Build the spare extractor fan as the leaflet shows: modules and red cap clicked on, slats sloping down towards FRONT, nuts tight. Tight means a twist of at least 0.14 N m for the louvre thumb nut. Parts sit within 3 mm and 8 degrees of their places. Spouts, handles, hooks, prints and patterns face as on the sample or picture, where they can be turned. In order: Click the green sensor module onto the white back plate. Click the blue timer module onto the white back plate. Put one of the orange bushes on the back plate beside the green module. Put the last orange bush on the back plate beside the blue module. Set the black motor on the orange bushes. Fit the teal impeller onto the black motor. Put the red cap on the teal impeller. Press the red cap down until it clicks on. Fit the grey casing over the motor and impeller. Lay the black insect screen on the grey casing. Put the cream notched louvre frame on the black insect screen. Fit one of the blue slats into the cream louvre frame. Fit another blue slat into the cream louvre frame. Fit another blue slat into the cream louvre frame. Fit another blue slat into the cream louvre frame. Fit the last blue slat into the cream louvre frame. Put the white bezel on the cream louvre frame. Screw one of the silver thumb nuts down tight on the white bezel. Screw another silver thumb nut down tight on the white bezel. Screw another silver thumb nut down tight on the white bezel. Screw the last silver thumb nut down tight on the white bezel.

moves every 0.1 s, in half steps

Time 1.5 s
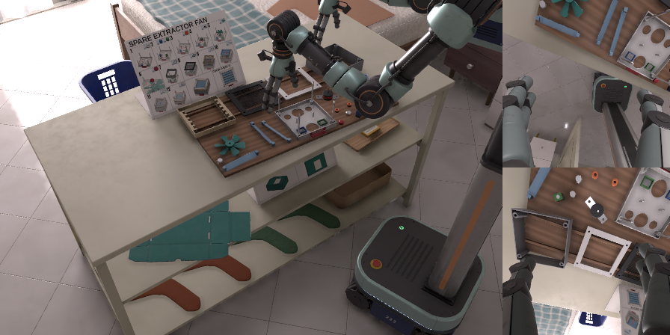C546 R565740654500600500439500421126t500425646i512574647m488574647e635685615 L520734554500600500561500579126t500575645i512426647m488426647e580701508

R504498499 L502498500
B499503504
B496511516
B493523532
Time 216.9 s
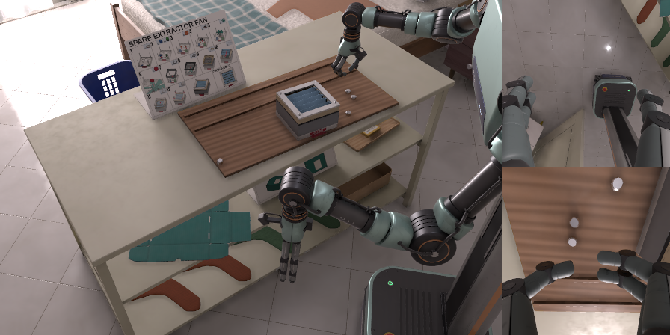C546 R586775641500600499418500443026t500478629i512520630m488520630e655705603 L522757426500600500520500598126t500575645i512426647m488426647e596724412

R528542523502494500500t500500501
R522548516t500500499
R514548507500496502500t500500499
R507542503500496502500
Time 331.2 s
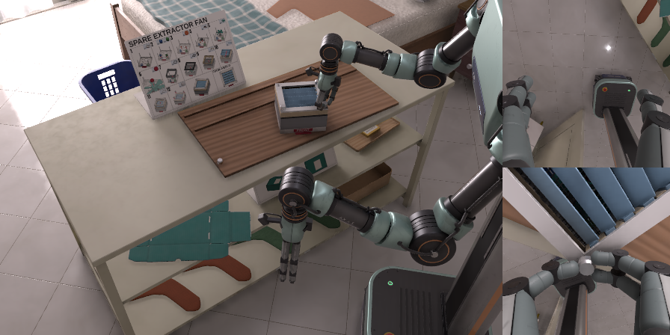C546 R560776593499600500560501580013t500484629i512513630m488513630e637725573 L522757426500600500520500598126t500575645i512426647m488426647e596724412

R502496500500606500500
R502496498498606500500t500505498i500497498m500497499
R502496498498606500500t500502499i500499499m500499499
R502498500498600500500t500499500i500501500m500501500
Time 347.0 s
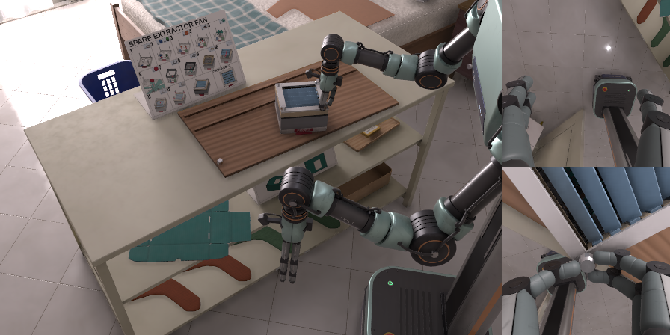C546 R561776593500600501539500592011t500485629i512516631m488509630e638725573 L522757426500600500520500598126t500575645i512426647m488426647e596724412

Rt500513491i500486491m500494496
Rt500505497i500495497m500498499
Rt500499500i500501500m500501500
Rt500498500i500502500m500502500
Rt500496500i500504500m500503500
Rt500496500i500504500m500504500
Rt500496500i500504500
Rt500498500i500501500m500503500
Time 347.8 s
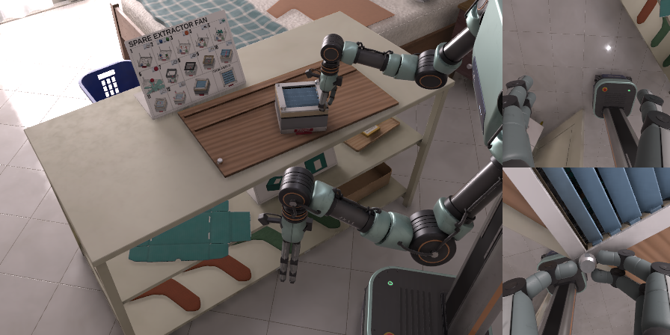C546 R561776593500600501539500592018t500481629i512519631m488513630e638725573 L522757426500600500520500598126t500575645i512426647m488426647e596724412

Ri500499500m500504500
Rm500504500
hold
R502490500
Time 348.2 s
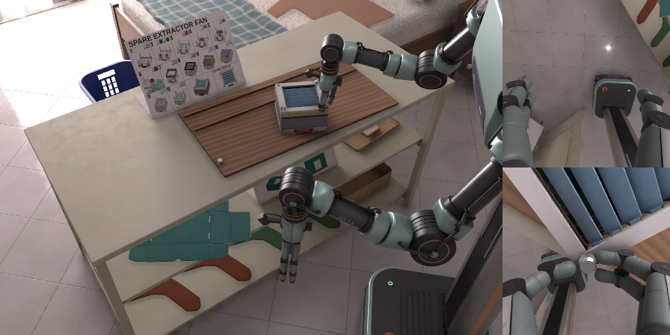C546 R561776593500600501539500592022t500480629i512519631m488517630e638725573 L522757426500600500520500598126t500575645i512426647m488426647e596724412

R502482500
R502472500
R504464499
R502466500
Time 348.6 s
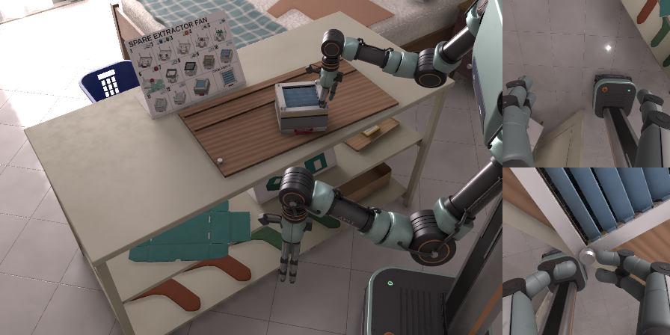C546 R561770593500600501539500592022t500480629i512519631m488518630e638725574 L522757426500600500520500598126t500575645i512426647m488426647e596724412

R502478500
R502490500
hold
hold
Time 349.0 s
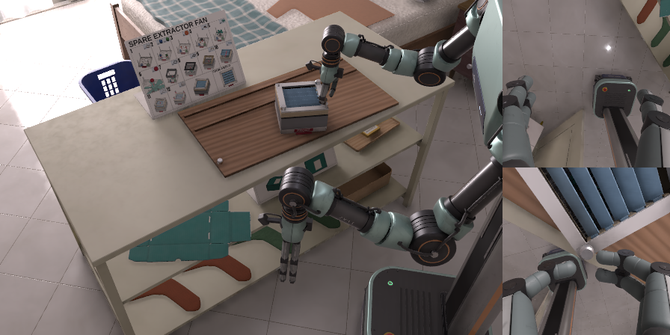C546 R561768593500600501539500592022t500480629i512519631m488518630e637724575 L522757426500600500520500598126t500575645i512426647m488426647e596724412

B503501500
B510505500
B521510500
B532516499
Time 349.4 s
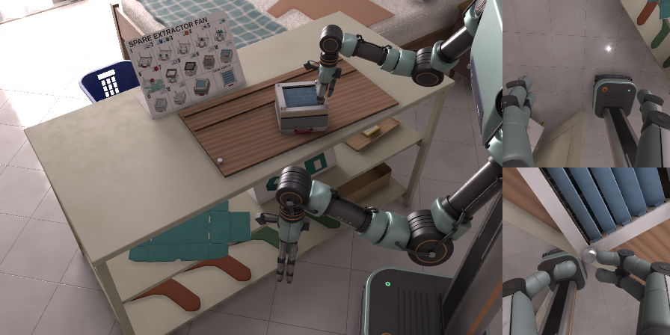C546 R558768592499600500539500592022t500480629i512519631m488518630e633724574 L519756425500600500520500598126t500575645i512426647m488426647e591724411

B542521499
B550525499
R497498495 B556527500
B558528500
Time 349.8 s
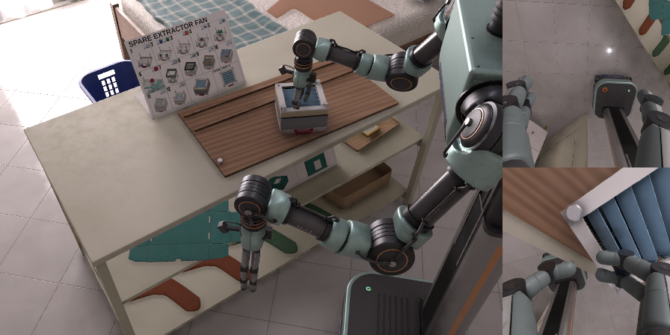C546 R534768586500600500540500592022t500480629i512519631m488518630e611724568 L495757419500600500520500598126t500575645i512426647m488426647e569724405

B557528499
B556527499
B553526499
B548523500
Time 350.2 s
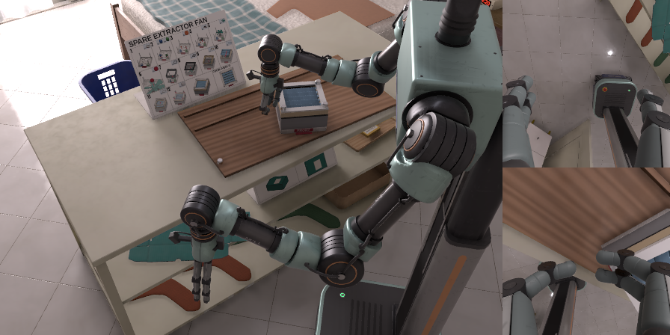C546 R508768580500600501540500592022t500480629i512519631m488518630e585724561 L468757413500600500520500598126t500575645i512426647m488426647e543724398

B541520500
B532515500
B521511499
B511505500
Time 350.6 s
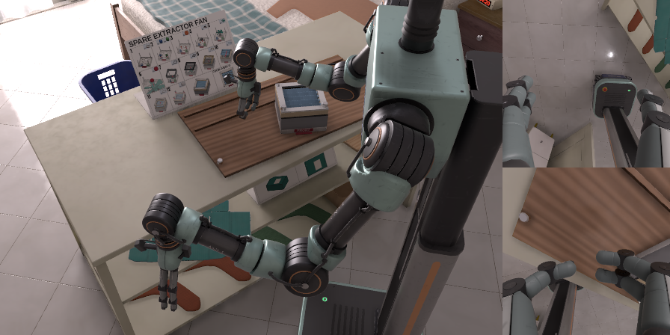C546 R492768575500600501540499592022t500480629i512519631m488518630e570724558 L452757409501600500520500598126t500575645i512426647m488426647e527724394

hold
hold
hold
hold
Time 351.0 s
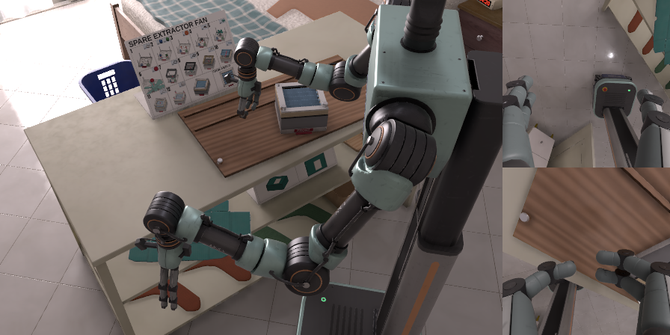C546 R493767576500600501540500592022t500480629i512519631m488518630e569724558 L453756409500600500520500598126t500575645i512426647m488426647e526724394

hold
hold
hold
hold
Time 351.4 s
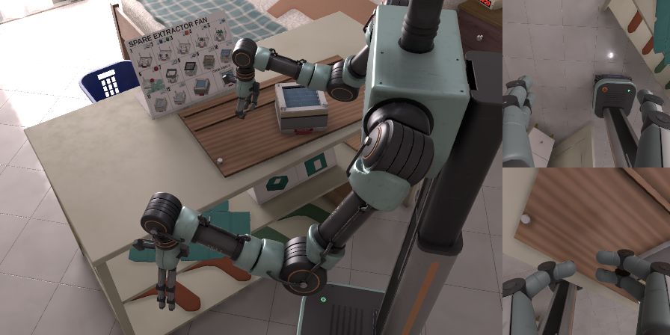C546 R492768575500600501540500592022t500480629i512519631m488518630e569724557 L452757409500600500520500598126t500575645i512426647m488426647e526724394

hold
R497502495500490500500t500499501i500501500m500502501
R489510488500480500500t500498501i500502500m500503501
R483518479500462500500t500498500m500503500
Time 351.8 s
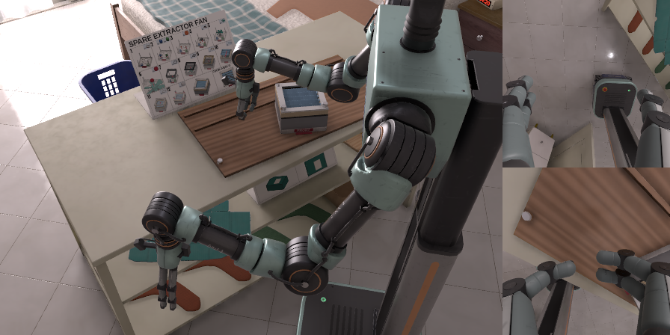C546 R491769574500600500533500594024t500479630i512520631m488519631e567725556 L452757409500600500520500598126t500575645i512426647m488426647e526724394

R477522472500448500500
R472526467500438500500
R472530465500434502500
R472530467500432502500
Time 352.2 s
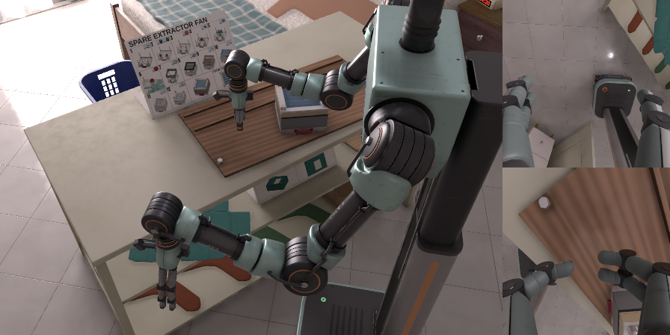C546 R485775568500600500491500600026t500478629i512521631m488521630e562726548 L452757409500600500520500598126t500575645i512426647m488426647e526724394

R470530466500430500500
R470530466500432500500
R472530467500432502500
R472532467500432502500
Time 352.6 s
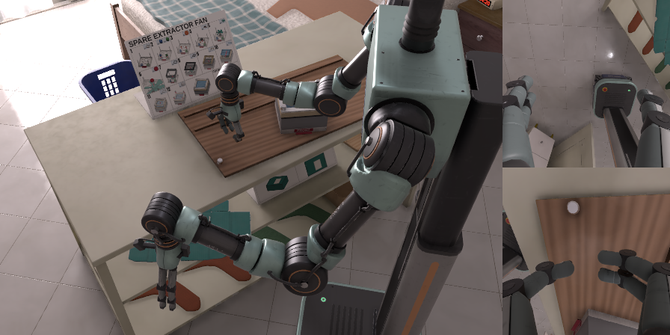C546 R479782561500600500443500582026t500478629i512521631m488521630e556726541 L452757409500600500520500598126t500575645i512426647m488426647e526724394

R472532467500430500500
R472532467500432500500
R473532469500434502500
R475530473500438502500
